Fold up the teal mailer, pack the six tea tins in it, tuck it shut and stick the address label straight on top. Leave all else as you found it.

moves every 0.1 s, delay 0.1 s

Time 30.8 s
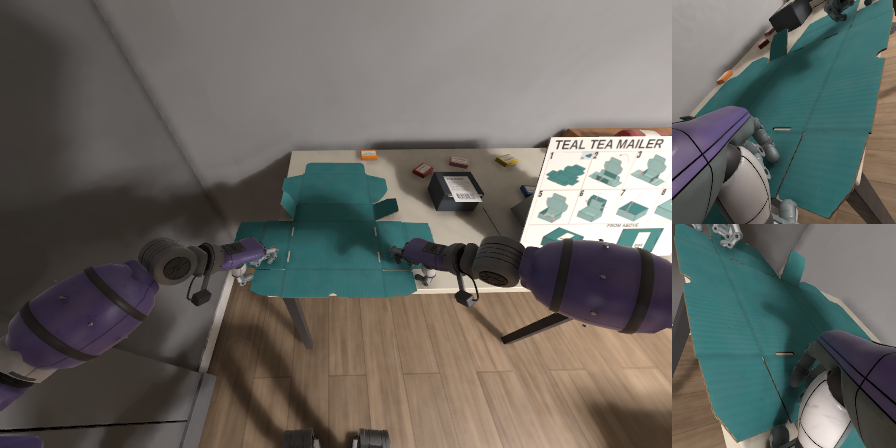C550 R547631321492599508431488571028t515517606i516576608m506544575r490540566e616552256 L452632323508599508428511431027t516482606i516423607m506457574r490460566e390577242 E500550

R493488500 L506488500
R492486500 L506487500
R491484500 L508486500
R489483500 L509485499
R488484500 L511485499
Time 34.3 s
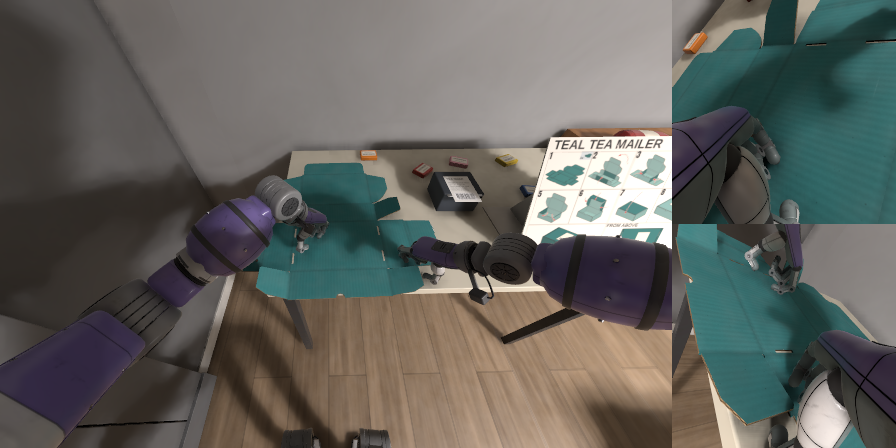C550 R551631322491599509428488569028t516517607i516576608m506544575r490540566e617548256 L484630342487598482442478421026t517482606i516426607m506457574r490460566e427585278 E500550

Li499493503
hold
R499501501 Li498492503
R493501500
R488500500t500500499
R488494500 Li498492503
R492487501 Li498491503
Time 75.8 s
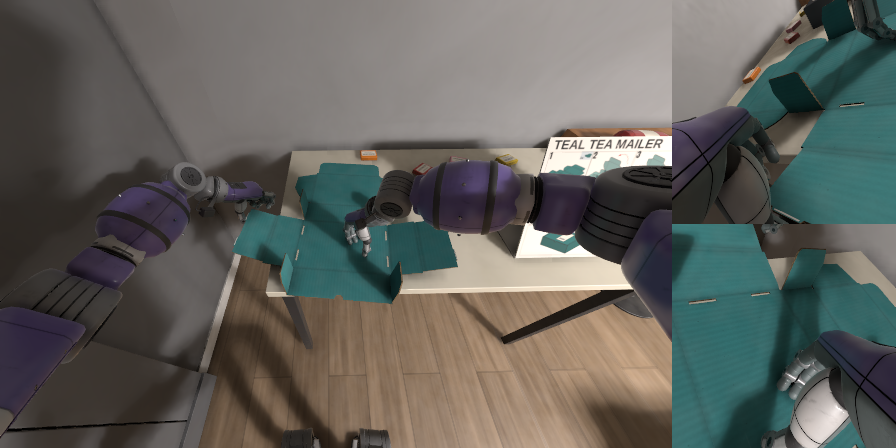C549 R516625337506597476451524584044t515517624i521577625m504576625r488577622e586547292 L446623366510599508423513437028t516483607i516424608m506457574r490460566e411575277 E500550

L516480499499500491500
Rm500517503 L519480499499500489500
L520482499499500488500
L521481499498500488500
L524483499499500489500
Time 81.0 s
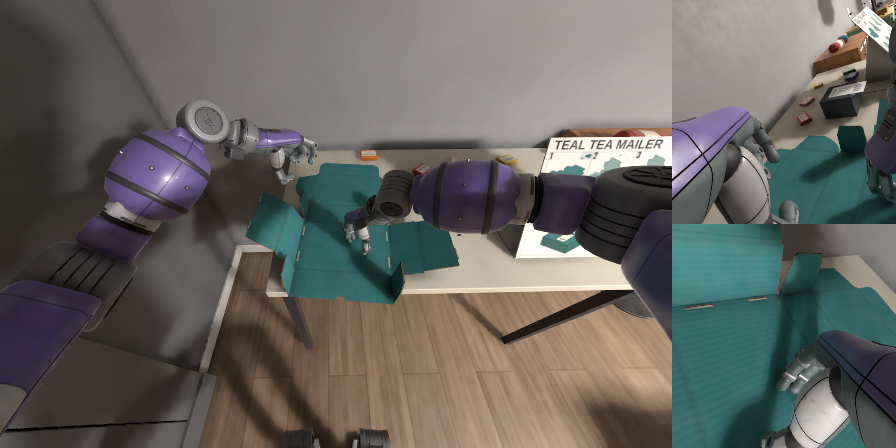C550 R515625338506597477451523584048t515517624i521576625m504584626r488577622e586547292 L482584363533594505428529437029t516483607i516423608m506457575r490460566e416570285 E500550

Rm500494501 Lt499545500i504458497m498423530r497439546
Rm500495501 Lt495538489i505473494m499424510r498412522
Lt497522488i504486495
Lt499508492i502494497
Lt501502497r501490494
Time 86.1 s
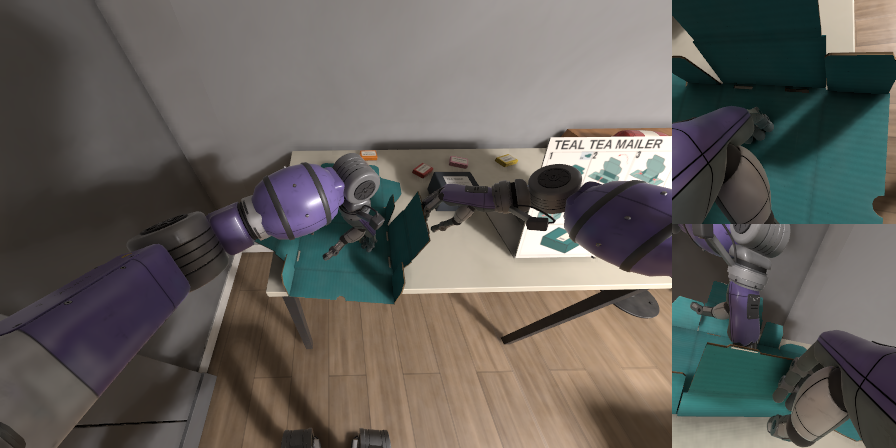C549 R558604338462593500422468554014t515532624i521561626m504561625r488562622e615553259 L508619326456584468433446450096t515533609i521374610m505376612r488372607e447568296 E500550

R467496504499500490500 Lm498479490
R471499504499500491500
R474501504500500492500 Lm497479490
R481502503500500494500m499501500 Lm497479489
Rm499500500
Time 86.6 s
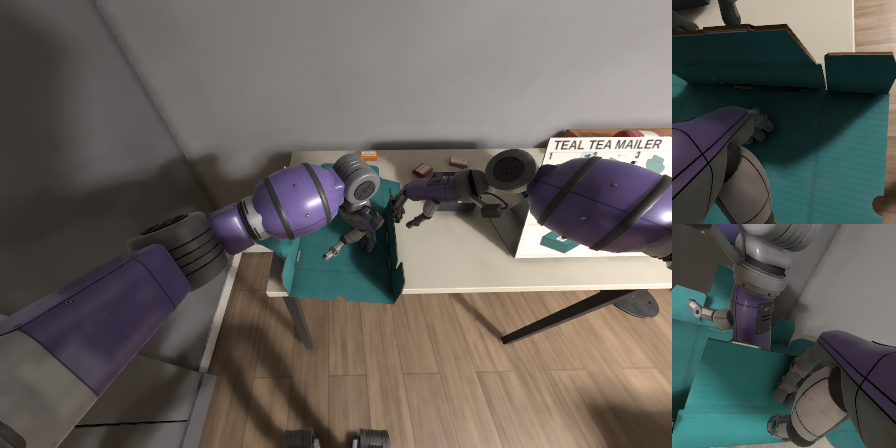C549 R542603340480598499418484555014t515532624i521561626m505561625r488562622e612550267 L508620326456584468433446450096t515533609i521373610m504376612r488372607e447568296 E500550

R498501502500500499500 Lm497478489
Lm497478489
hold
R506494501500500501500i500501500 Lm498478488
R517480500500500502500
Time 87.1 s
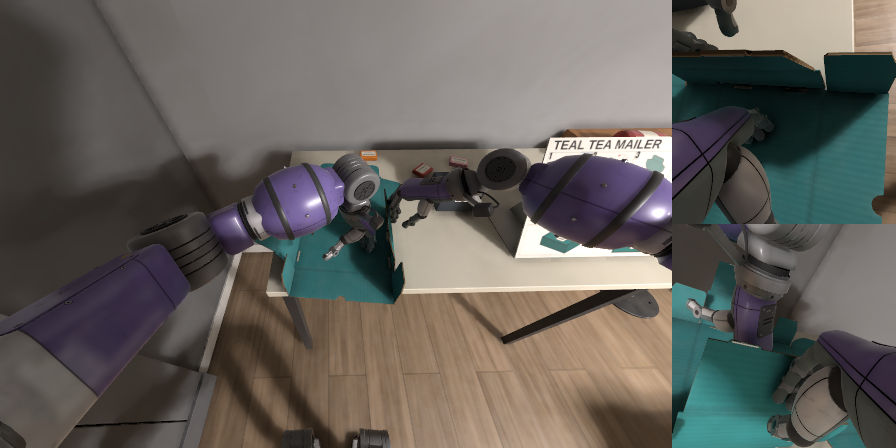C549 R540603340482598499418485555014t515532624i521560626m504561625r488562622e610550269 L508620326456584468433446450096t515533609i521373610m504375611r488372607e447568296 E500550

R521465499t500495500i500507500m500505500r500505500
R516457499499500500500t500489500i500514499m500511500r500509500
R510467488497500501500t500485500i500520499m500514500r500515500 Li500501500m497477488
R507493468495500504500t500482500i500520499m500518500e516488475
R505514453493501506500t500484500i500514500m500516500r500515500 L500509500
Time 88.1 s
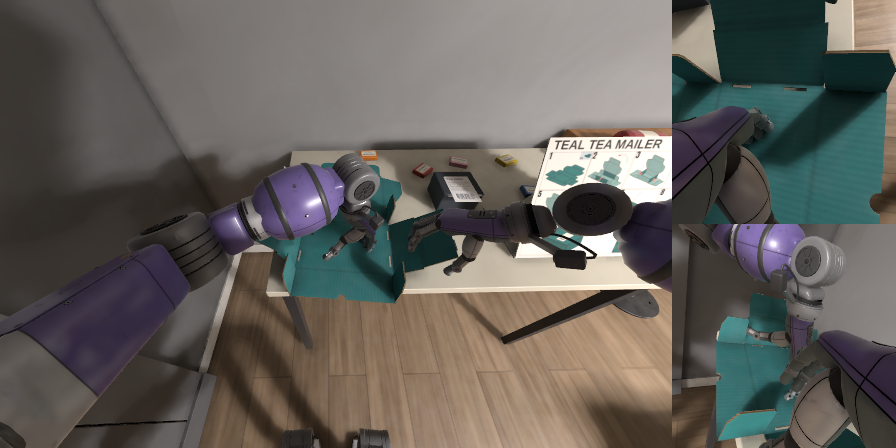C549 R548597307470595489424483562064t515507625i521587625m504587625r488586622e623539244 L508620326456584468432446450096t515533609i521374610m504373610r488372607e447568296 E500550

R498523455498509497500
R491520469499509497500 Lm498480490
R485518479499508497500
R483517484499507497500 Lm499481490
R486513488500506497500 Lm499481491
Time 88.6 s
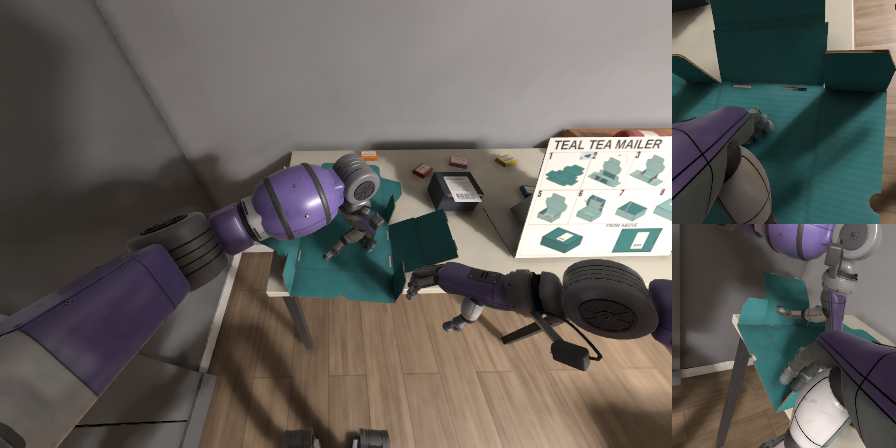C549 R544608288473596491433488573064t515507625i521586625m504587625r488586622e626534232 L508620326456584468432446450096t515533609i521374610m504373609r488372607e447568296 E500550

hold
R499502500
Lm499482492
hold
R501509504
R502523507
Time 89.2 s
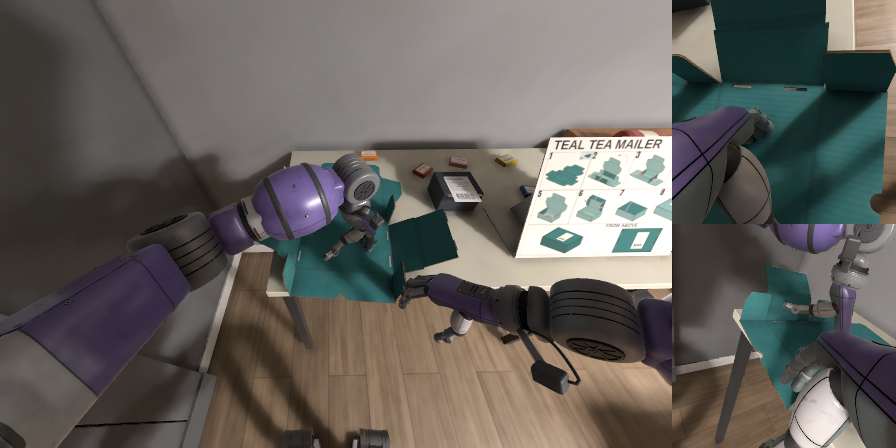C549 R541610285475597492436489576064t515507625i521586625m504587625r488586622e625536233 L508620326456584469433446450096t515533609i521374610m504373610r488372607e447568296 E500550

R502530511 Lm499482492
R502527515 Lm499483492
R502514517
R502500518500501500500 Lm499483493
R502489519500501500500r500503499
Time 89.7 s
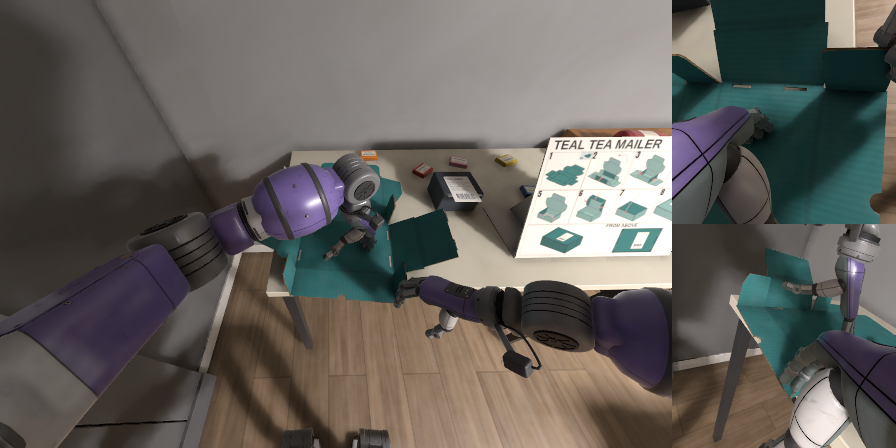C549 R541621290475596492436489576064t515507625i521586625m505587625r487585622e624543238 L508620327456584469433446449096t515533609i521374610m504372610r488372607e447568296 E500550

R502483520
R502482521m498500500r500504499 Lm500488495
R501483523m498500500r501505500e499496509 Lm501490497
R502485525e498497511 L498509498495500504500m502492498
R502488527r501505500e498498512 Lm503495500
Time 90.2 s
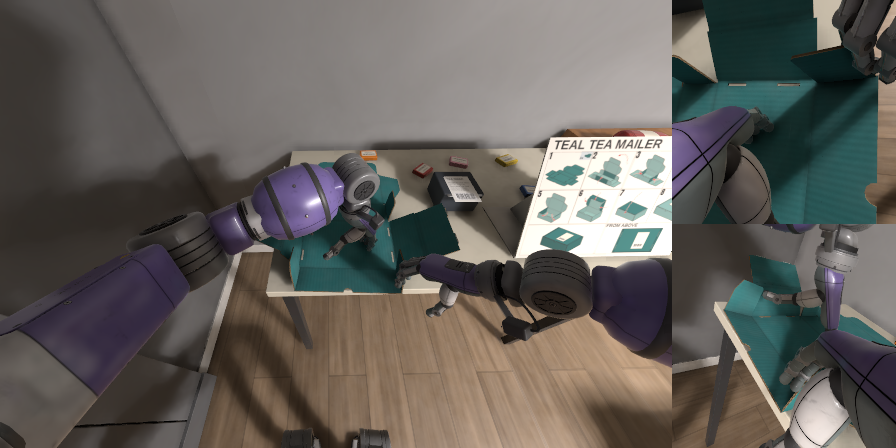C549 R542614299475596492436490576064t515507625i521586625m505586626r487585621e623542241 L508619327457585469432447449096t515533609i521374610m501365606r488372607e446568296 E500550

R502491528e496503513 Lm504498502
R502495529m497502500e495504515 Lm505501503
R503500529m497503500r502505500 Lm505503504
R503504530m496502500r502506500 L498510497m505505505
R503507527 L497512496497501502500m506506506
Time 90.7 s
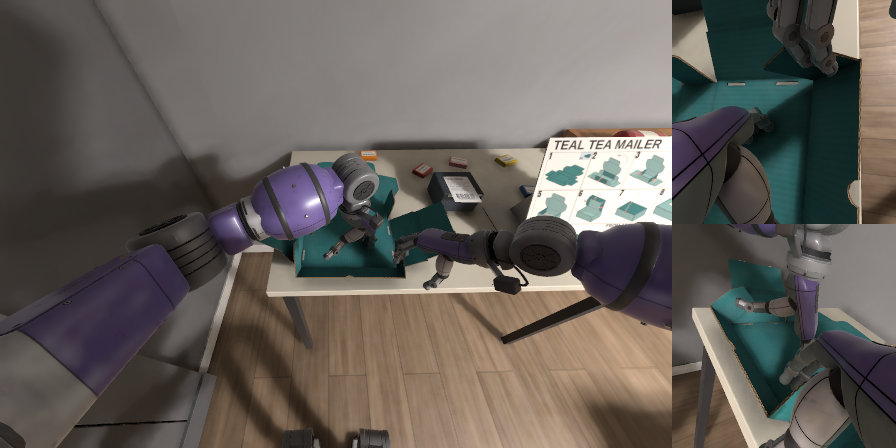C549 R543610310474596492436489576065t515507625i521586625m505587626r487585621e621543249 L508620327457585469433448448096t515533609i521374610m501363606r488372607e446568296 E500550

R503511526m497498500 L495515494501501497500m506507506
R502510521m497497500 L493518493504501492500m506508506
R501506511m497495500 L493519492504501491500m506510506
L497516494503501493500t500496504i500504504m503512507r500504504
Rm497494499 L502512499501501496500t500499501m500511507
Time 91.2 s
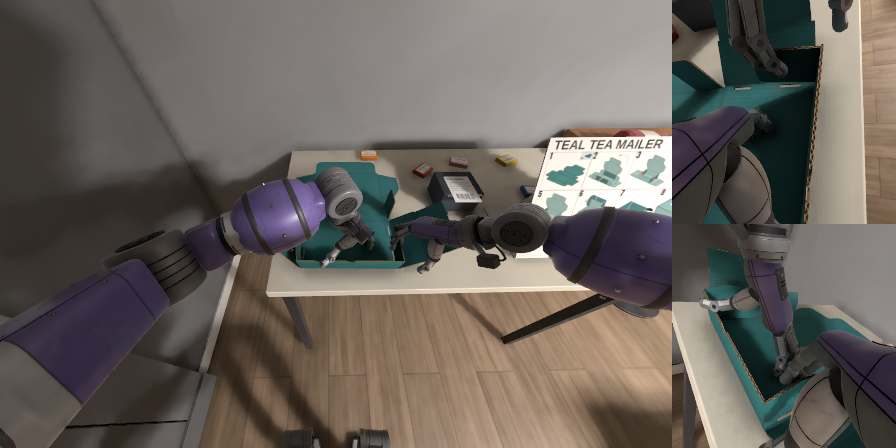C550 R543614322474596492436489576066t515507625i521586625m504590625r488587622e618547255 L507623326470593479426463443096t515536607i521374610m504367609r488372607e437573291 E500550

L503511503500501497500i500505504m498508505r500504504
R502503503m497494499 Li500506505m499507505r500505504
Rm497493499r501505500 Lt497498501i500502501m500503501r500506504
Lt497494504i500503501m500503500r500506504
Rm498492500 Lm500503501
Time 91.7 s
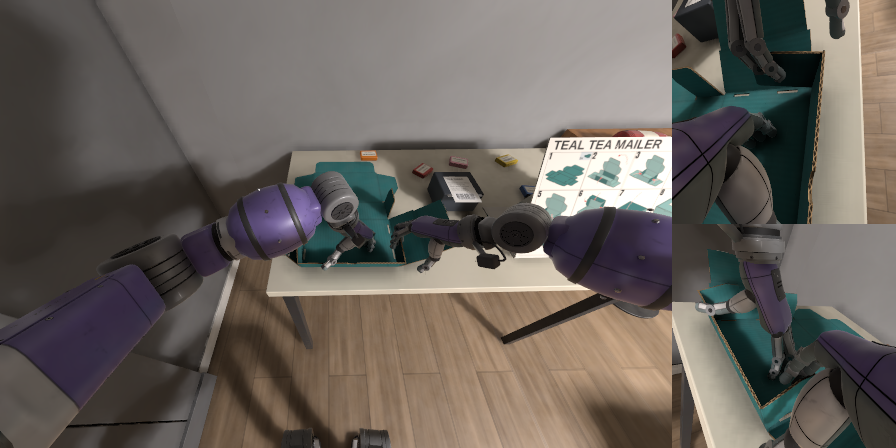C549 R544614322474596494436488576066t515507625i521586625m504589625r487587622e618547255 L509623327474595481424467443096t518537606i521380616m504375614r488379613e436574291 E500550

R502504504
R502505509
R503507512m497492499
R504508513m497492499
R504510513 L499511499
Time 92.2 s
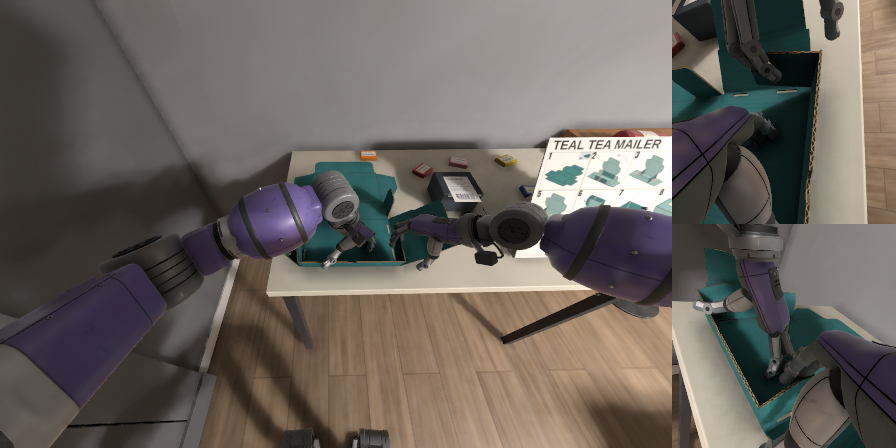C549 R544614324474596493436488576064t515507625i521586625m505587625r487585622e618548257 L509623327473594480425466443096t516537606i521382616m504376614r488383616e437573292 E500550

R504511514r502508499 L499512498501498498500
R503510512 L500511498501497499500
Rm496494500 L502510500500498500500
Rr502510500 L504509502499500500500m500502501
Rm495495500r502511500 L504508503499500500500
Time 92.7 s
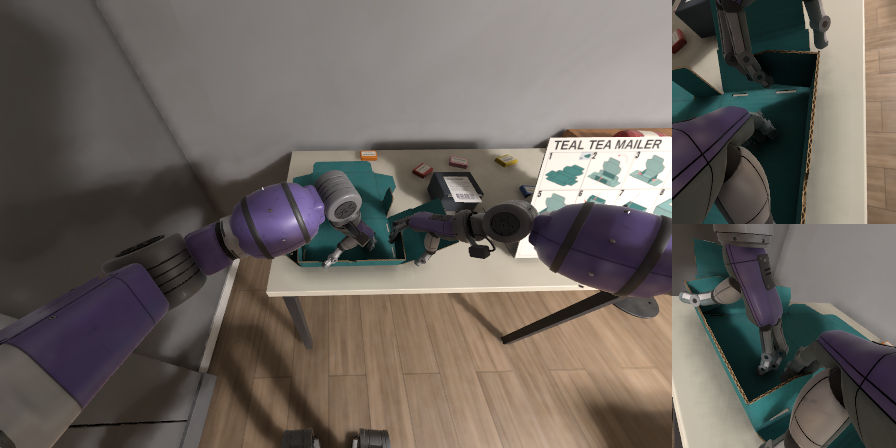C549 R544617329474596493436488576064t515507625i521586625m505585625r487584621e616550259 L510623327472594479427466442096t513536606i521382616m504377614r488383616e438573292 E500550

Rr502511500 L504508503499500501500
Rr502511499 L503508502
L501508501499500500500
hold
Rr503510499
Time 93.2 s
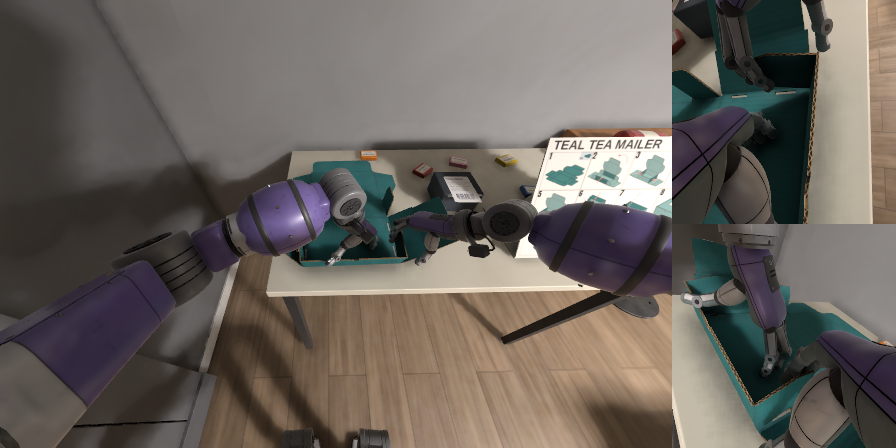C549 R545617329474596493437488576065t515507625i521586625m503587625r487586621e616550259 L511623328472594479427465442096t515536606i521382616m503379614r488383616e440573292 E500550

hold
Rm497493499r504510500
R503496501t500504500i500495500m500498500r502497501
R506485502m500499500r501495500
R507476504501498499500t500504500r501495500
R506474504503495499500t500504500i500496500m500501500r500497500
R502480501506491497500t500509500i500492500m501500500r500493500
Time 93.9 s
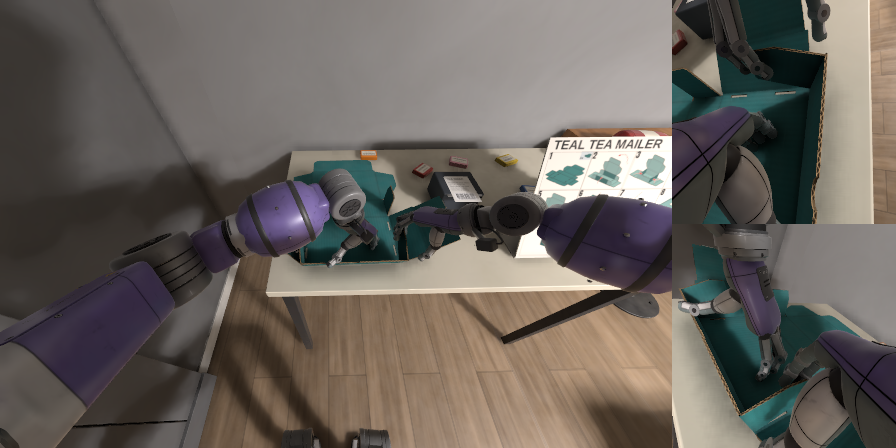C550 R546612329475597493436489576059t515510625i521582625m504587625r487581621e617548258 L511623328473594479427466441096t517536607i521382616m503378614r488383616e439573292 E500550

R499487499510486495500t500511500i500488500r500488500
R497492498514481493500t500511500i500489500 Lt498495503
R496494498516478493500t500503500i500494500r500495500 Lt500497502i500501500m501500501
R495496498516478493500t500503500m499500500r500498500e500498502 Lt500497502i500501501
R494497498516477493500i500498500m499499500r500502500 Lt500497502i500502501m501501501
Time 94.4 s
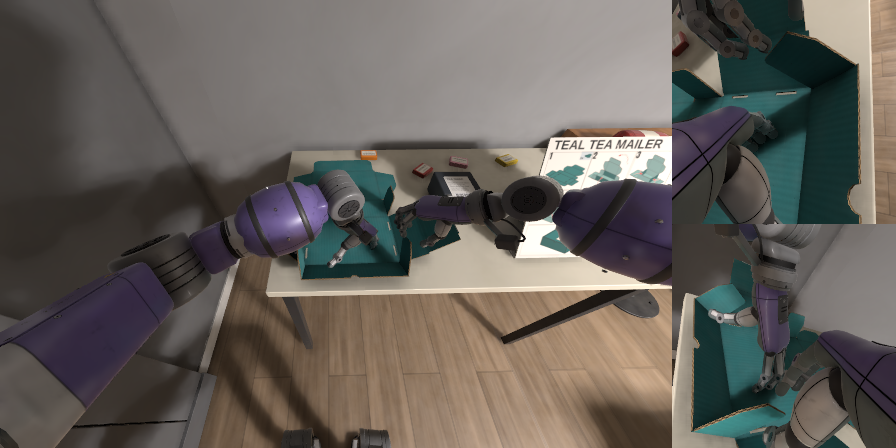C550 R546605329485599507417483553041t515522625i521569626m505587625r487570622e618546257 L511624328474594480426467441096t515530611i521382616m503379614r488383616e439574291 E500550

R495497497516477492500t501512497i500492498m500495499 Lt500497503i500502502
R495498497516478492500t500502500i500499500m500495500r500499500 Lt500496503i500504502m501501502
R496498497516478492500i500502500m500491500 Lt500495502i500505502m501502502r499501501
R496498498516478493500m500488500 Lt500493504i500508504m501505504r499503502
R497498498513482495500m500488500 Lt500492505i500509505m501507505r500505503
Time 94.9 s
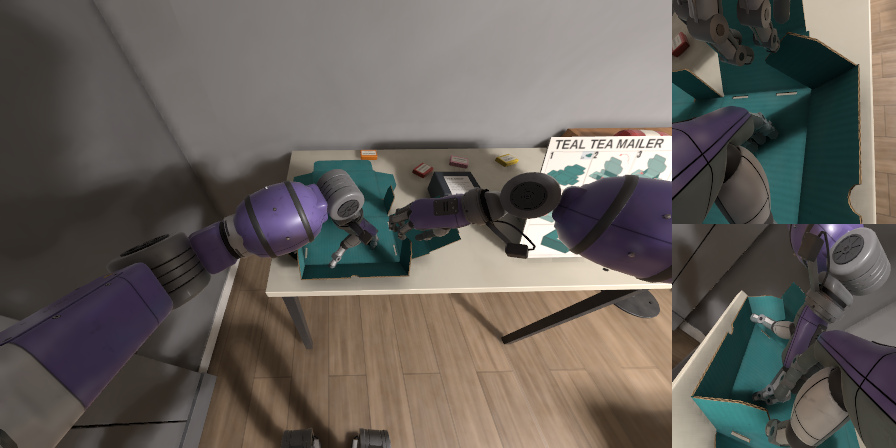C550 R544603328491595531401487511032t515527624i521566625m504582625r487570622e617546257 L512623328474595480426468441096t515524615i521383617m503380615r488383616e439573291 E500550

R498500499507491497500t501506499i500497500m500500499 Lt501491505i500510505m501507505
Rt502516496i500491498m500500499 Lt500491504i500510505m501508505r500504502
Rt500499500i500501500m500496500 L497507497t500491503i500510504m501509505r500503502
R500500500500500500500 L500500500500500500500t500491502i500510504m501510505
Ri500506501m500495501 Lt500491502i500510503m501511505
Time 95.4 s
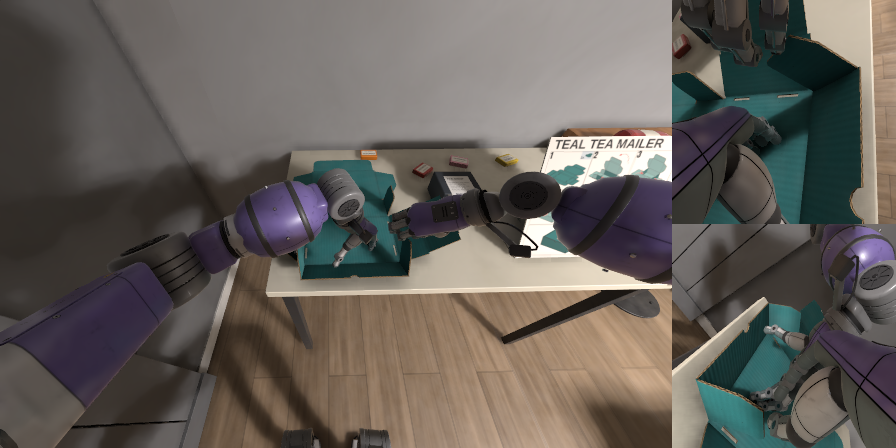C550 R543602328490591540401492494018t516535623i521563624m504573624r487569622e617546257 L512623329475595481426468441096t515512622i521391621m503382618r488389619e439573291 E500550

Lt500489502i500510503m500513505
Rt500499500 Lt500485502i500508502
Lt500486502m500508503
R500501501t500503500i500499500m500498500r500498500 L499501500t500517497i500487497m500495500
R500508500504500500500m500499500r500497500 L498490501498500501500t500527494i500480493m500487496r500494496
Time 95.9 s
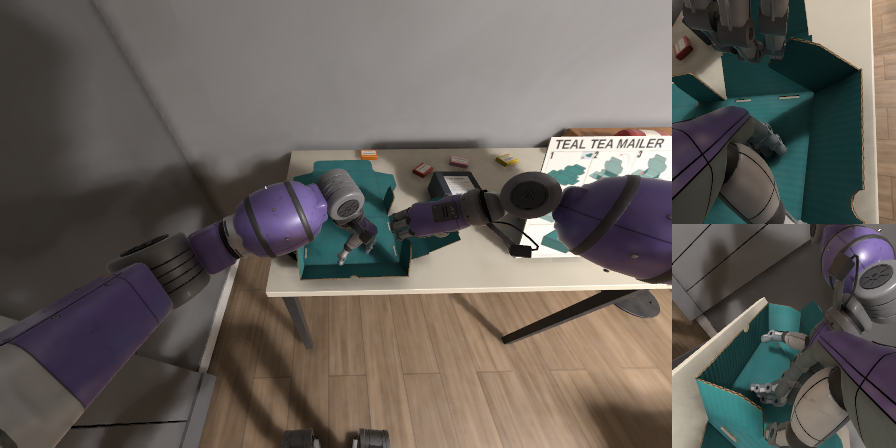C550 R543602328490591541401492494028t515525624i521568625m504568625r487569622e617546257 L512622329475595481426469441078t515494625i521406626m504396624r488390620e439573291 E500550

R500516499509500500500t501509498i500496499m500497499 L498476501498499502500t500529491i500481492m500480491r500493495
R500521497512500501500t500501500i500498500m500498500 L499467501495498506500t500522490i500486492m500483490r500489492
R500521497513500501500t501506498i500497499m500498499 L501469498490496511500t499513493i500488492
R500521497513501501500t500497501i500501501m500500501 L502472499487495514500t498507496r500492494
R500521498513501501500i500500501 L503474499486495515500t499502497m500499499e531471516
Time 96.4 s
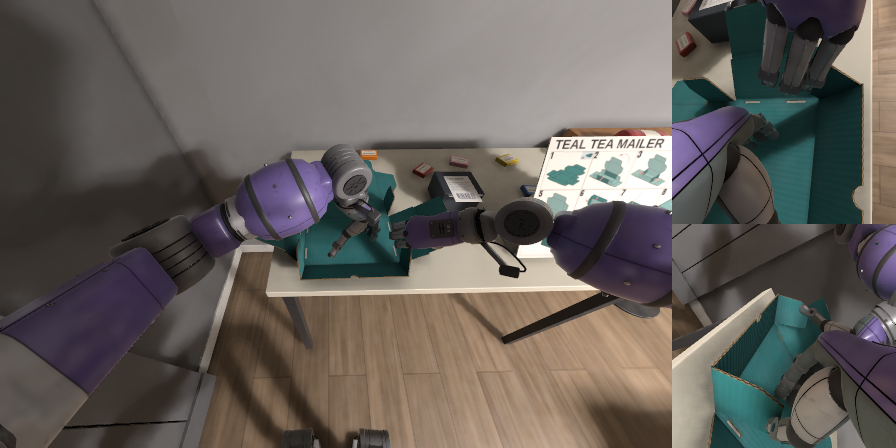C550 R543609328490584554401493493020t515531624i521565625m504565625r487566621e618548254 L511612328468591473431459441096t515528615i521381616m504376614r488380613e443567296 E500550

R500515498509500500500 L502482499490497510500t500501499r500497498e521477512
R500506499i500499500 Lt501501499
L499499500
Rt500502500i500497500m500497500r500499500
Rt500505500i500494500m500494499r500495500
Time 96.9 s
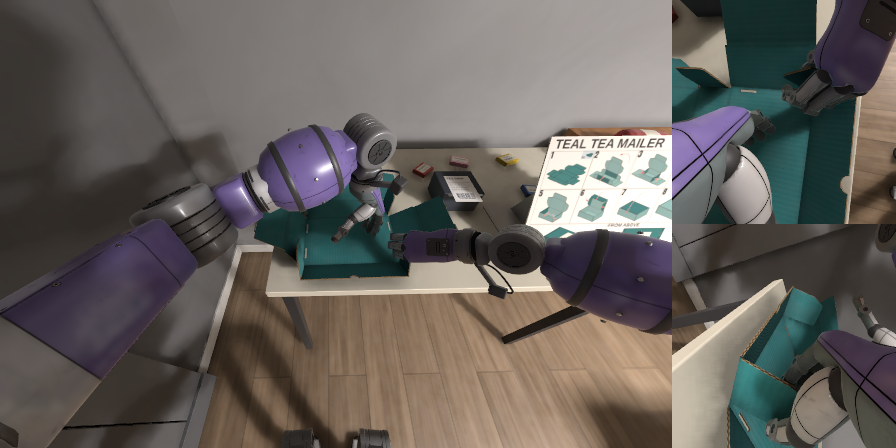C550 R543614328490576564401494492022t515529624i521565626m504566626r487566621e619551251 L511603327458581460440442445096t515531612i521377612m504375613r487375610e452559300 E500550

Rm500494499
Rt500505500i500494500m500494500r500495500
Rt500504500i500494500m500495500r500495500
Rt500504500i500494500m500495500r500495500
Rt500504500i500493500m500494500r500495500
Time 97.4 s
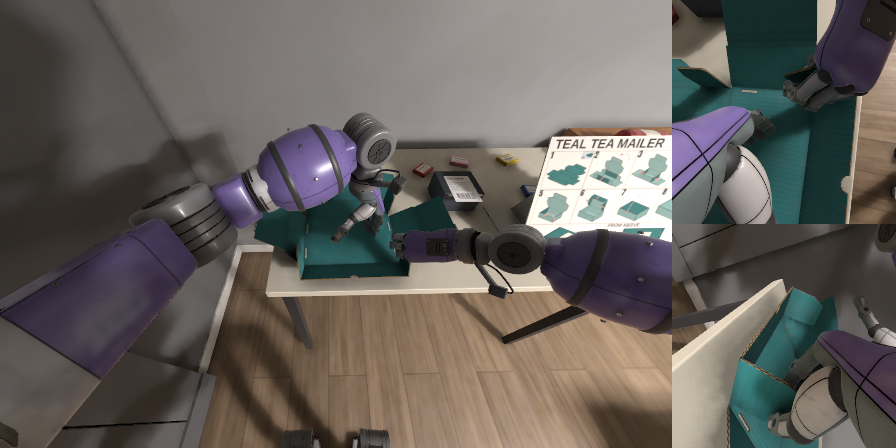C550 R543614328490576564400494492008t515535624i521558626m504558626r487560622e619551251 L511603327458581460440442445096t515531612i521377612m504375613r487375610e451559300 E500550

Rt500505500m500495500r500495500
Rt500505500m500496500r500495500
Rt500509497i500493497m500498499r500492500
Rt502521491i499486494m500495497
Rt504531483i498480490m501492494
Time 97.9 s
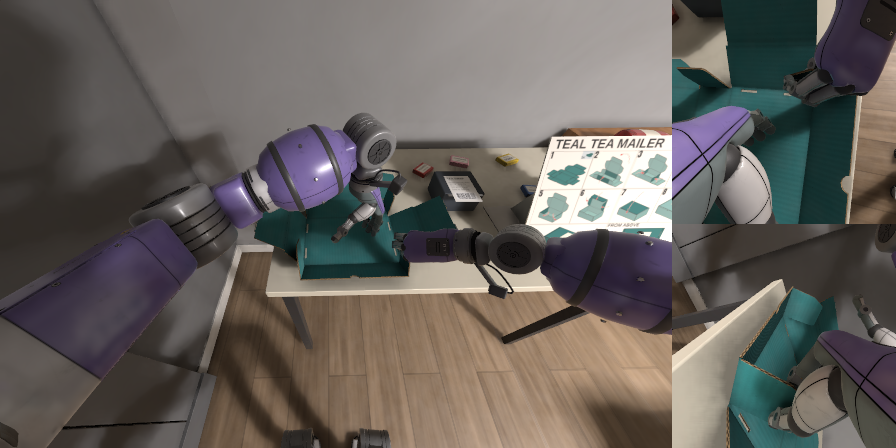C550 R543614327490576564401494492000t515538625i521553626m504552626r487553622e619551251 L511603327458581460440442445096t515531612i521377612m504375613r487375610e451559300 E500550

Rr501495497
Rt503531484i497479490m501492495r501494497
Rm500492496
Rr501496498
R500500499t503531485m500492497 L499500499
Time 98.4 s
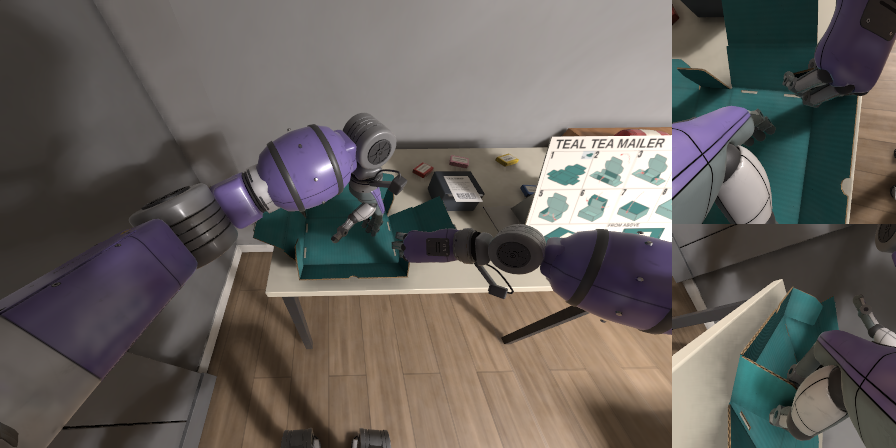C550 R543615327490576564401494492000t516540624i522552626m505551624r487548622e619551251 L511603327458581460440442445096t515531612i521377612m504375613r487375610e451559300 E500550

hold
hold
hold
R500501505493500500500
R499501511485500500500
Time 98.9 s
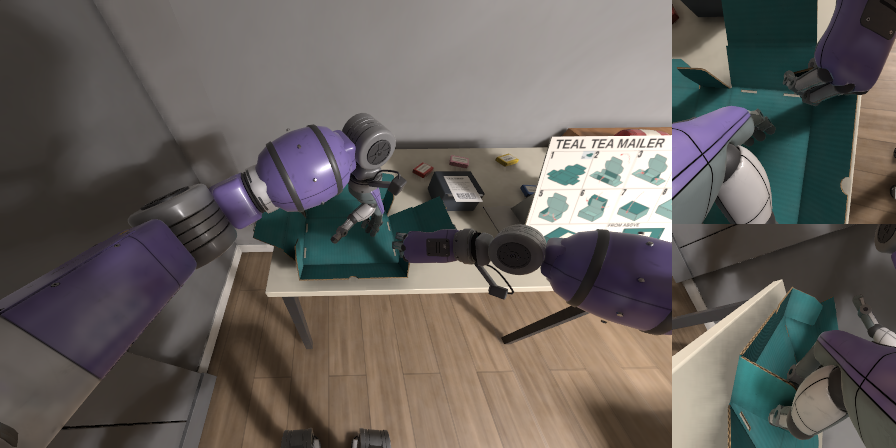C550 R543614327490576564401493492000t516539624i522552626m504551625r487548621e619550251 L511603327458581460440442445096t515531612i521377612m504375613r487375610e451559300 E500550

R499502514482500499500
R499503513482500499500
R498505512482500499500
R498506511482500499500e484503525
R498508509481501499500e483503525
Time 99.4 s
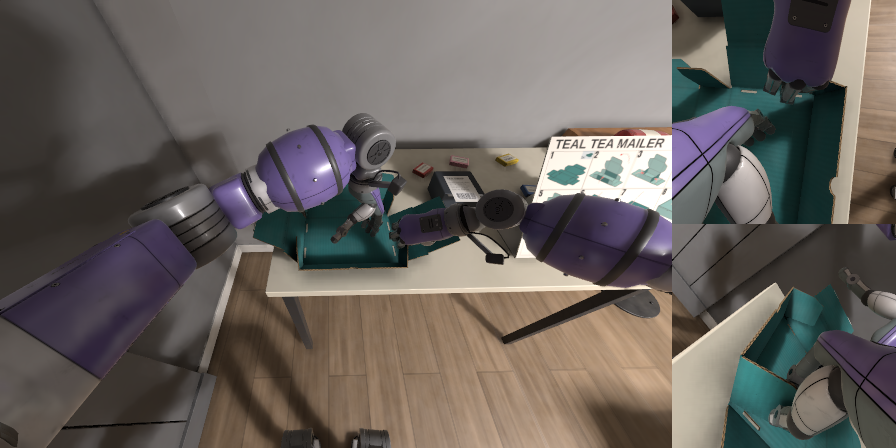C550 R542616333490593536401492494000t516539624i522551626m504551625r487548621e613553261 L511603327458581460440442445096t515531612i521377612m504375613r487375610e451559300 E500550

R498509508481501499500e482504524
R497511506482500499500
R497513504481500499500
R497514503481500499500
R497515501482500499500
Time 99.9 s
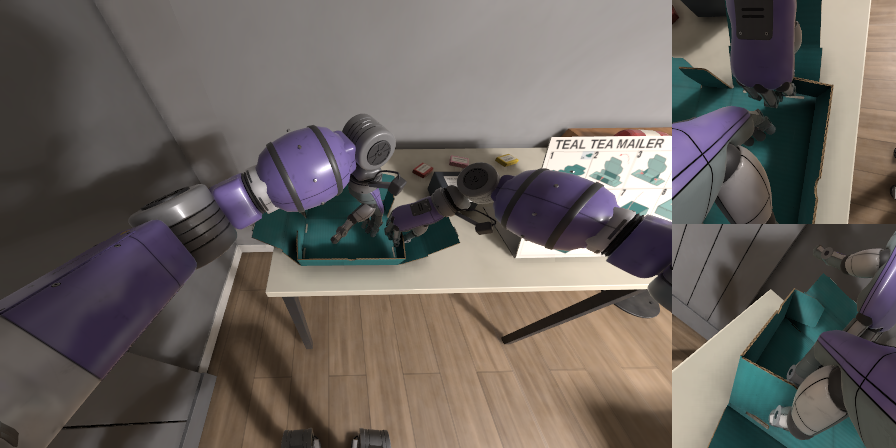C550 R541619335491599504400491498000t516539624i522551626m504551625r487549622e604555274 L511604327458581460440442445096t515531612i521377612m504375613r487375610e451559300 E500550

R498512500489500499500
Rm500493496r502495497
hold
hold
R501507500498500499500 L500511502500501501500
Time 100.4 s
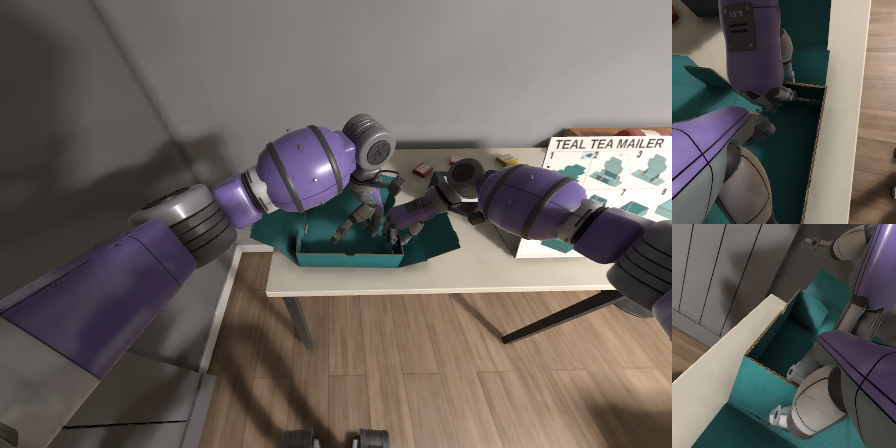C550 R540621336491599491400491499000t516539624i522551626m504551625r488549622e598557280 L511604327458581460440442445096t515531612i521377612m504375613r487375610e451559300 E500550

R501509501495500499500 L501523503500503501500
R501510501494500500500 L501530503500504500500
R501510501494500500500 L500528503500503500500
L500523502500502500500
L500517501
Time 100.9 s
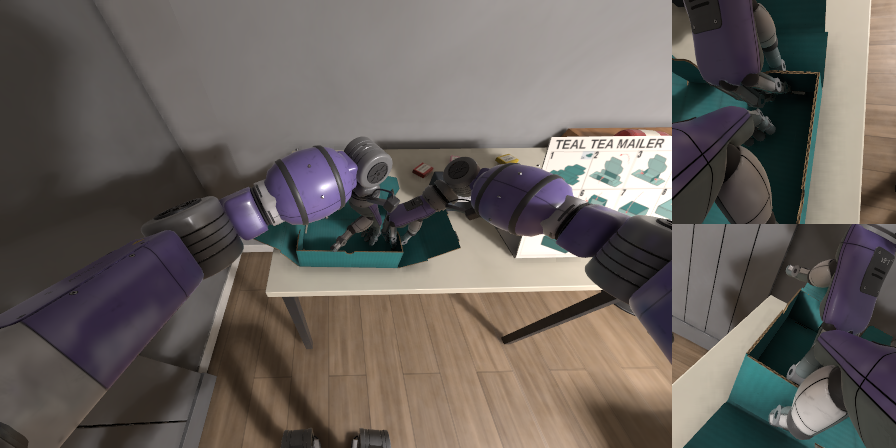C550 R540623336490598483401490499000t516539624i522551626m504551625r488549622e594558283 L511615328455581462438441448096t515531612i521377612m504375613r487375610e453563298 E500550

R501506498 L500514500
L500512500
L499511499m500498500
hold
Li500497499m501494499
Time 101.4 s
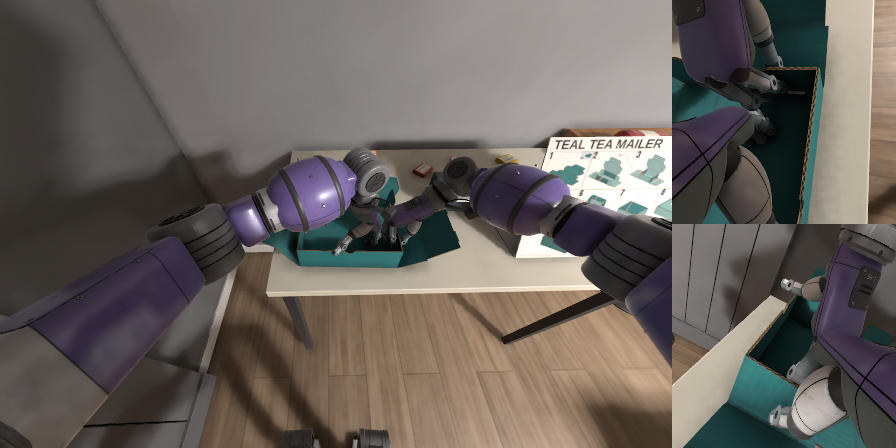C549 R540623337490598483400490499000t516539624i522551626m504551625r488549622e593558283 L512619330457583464436444447096t515531612i521378613m504380614r487375610e453565298 E500550

Lm501493499
L497506498t500497502i500500501m500497501r500502502
L495493497t500492505i500506505m500503505r500508506
L492479497497501503500t500488507i500511508m500508508r500512508
L487471501500506498500t500489506i500513508m500512508r500512508
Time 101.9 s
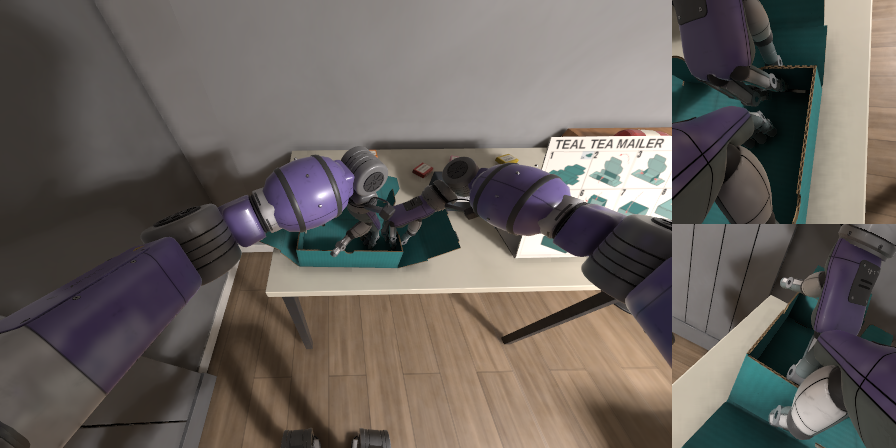C550 R540623336490598482400490499000t516539624i522551626m504551625r488549622e593558283 L511617328457582464437443447096t515526615i521381616m504380617r488380613e452565297 E500550

L482473503504513493500i500514507m500513506r500511507
L476481506506518489500t500496502i500514505m500513504r500511504
L473487508507521487500t500497502i500511503m500512502r500512502
L469492508507522486500t500494503i500508501m500510501r500511501e454500488
L466493507507522485500t500492503i500509500m500512500r500512500e452500484
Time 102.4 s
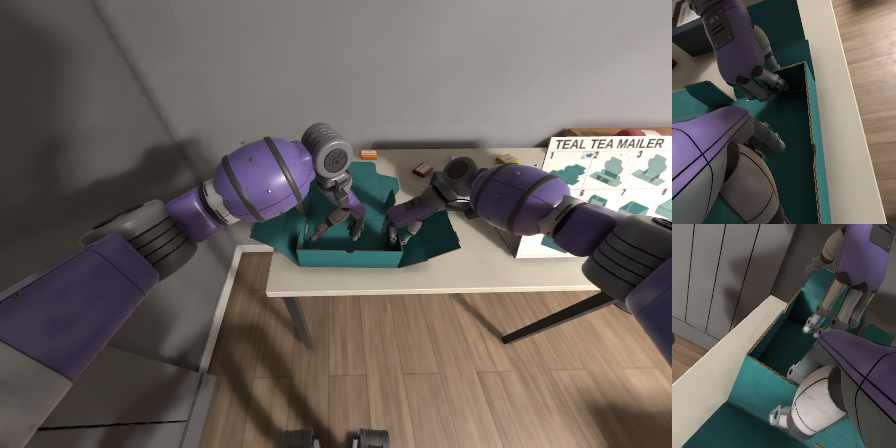C550 R540623336490598482400490499000t516539624i522551626m504551625r488549622e593558283 L500607332464592483416460464096t515516621i521401626m504400625r488399621e436563297 E500550

L463494507507521485500t500488503i500511500m500512500r500513500
L461494506508521484500t500489502i500511500m500512500r500512500
L460495505508521484500t500490501i500511500m500512500r500512500
L462496504508520485500t500489500i500511500m500512500r500512500
L476498502505512490500t500490500i500511500m500512500r500512500
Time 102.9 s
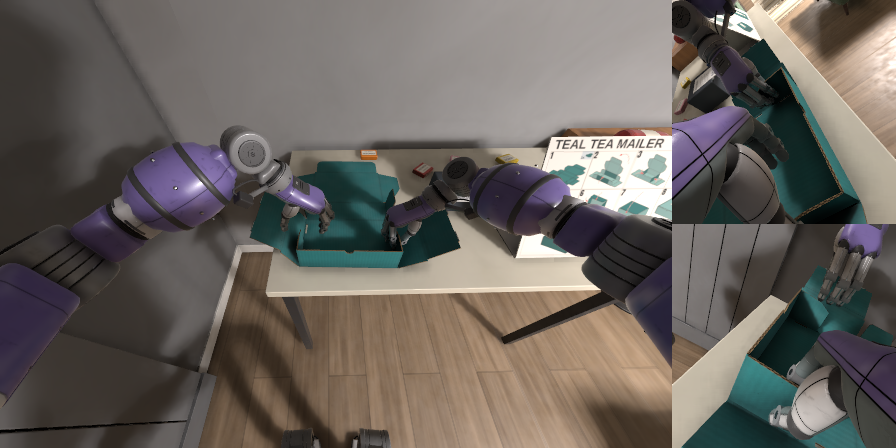C550 R540623336490598482400490499000t516539624i522551626m504551625r488549622e593558283 L481604336490599506401490496068t515500625i521417626m504418625r488417622e412564286 E500550

L490499501502505496500t500491500i500512500m500512500r500512500
L500500501t500490500i500512500m500511500r500511500
Lt500490500i500506500m500505500r500505500
Lt500490500i500505500m500504500r500504500
Lt500489500
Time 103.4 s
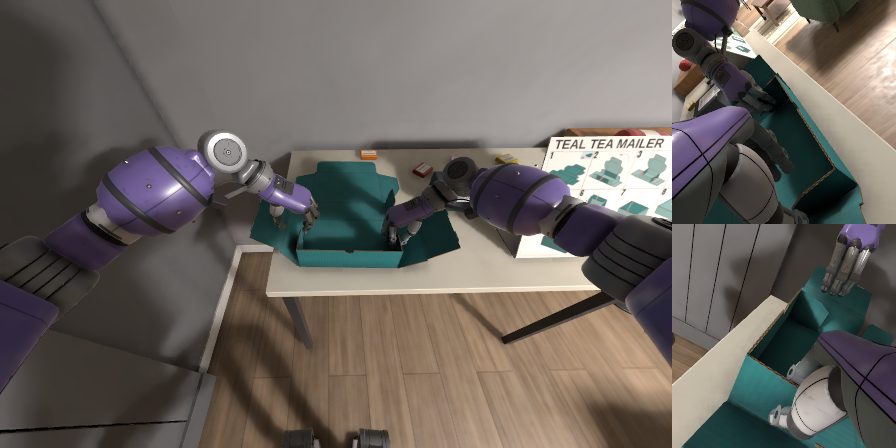C550 R540623336490598482400490499000t516539624i522551626m504551625r488549621e593558283 L477603337496599510400496504038t515485625i521433626m504433625r488432622e407564282 E500550

Lt500491500i500501500m500501500
Lt501491498i500505498m500503499
Lt500497500i500500499m500501500
L500501500t500498500i500501500r500501500
L500508500t500493499i500502500m500501500
